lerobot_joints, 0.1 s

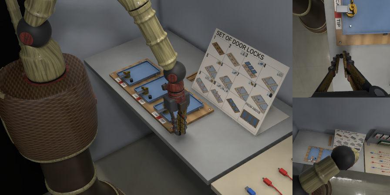R joints 34 29 43 85 0 23 42, 478 -302 866, 0 0 -100, 97 24 0, 12. Torso joints 353. Base. Camera 86 -1443 1959, 19 77 -61, 95 -31 -10
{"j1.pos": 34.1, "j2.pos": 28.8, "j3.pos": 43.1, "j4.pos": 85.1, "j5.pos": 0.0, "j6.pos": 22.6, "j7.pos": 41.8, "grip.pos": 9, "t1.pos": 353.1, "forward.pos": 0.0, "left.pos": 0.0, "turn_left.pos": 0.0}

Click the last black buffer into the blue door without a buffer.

{"j1.pos": 32.7, "j2.pos": 23.4, "j3.pos": 42.1, "j4.pos": 88.7, "j5.pos": 0.0, "j6.pos": 25.4, "j7.pos": 44.4, "grip.pos": 0, "t1.pos": 353.2, "forward.pos": 0.0, "left.pos": 0.0, "turn_left.pos": 0.0}
